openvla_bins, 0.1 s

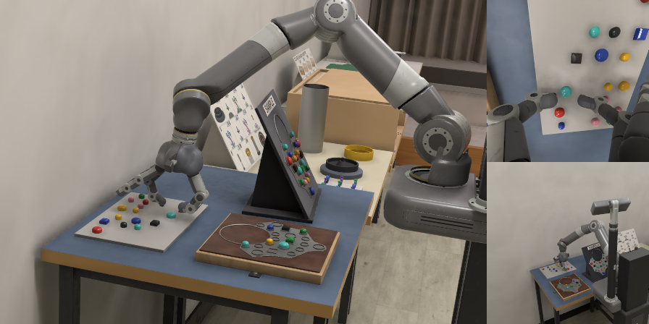R -178 112 1830, -20 93 32, -94 -28 21, 33, tips 0 -30 158, 30 125 157, 0 27 160, -30 125 157. Camera 1525, 8 -95 -29

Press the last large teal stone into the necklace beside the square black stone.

128 129 128 128 128 128 52 128 130 128 128 128 128 128 127 129 128 128 128
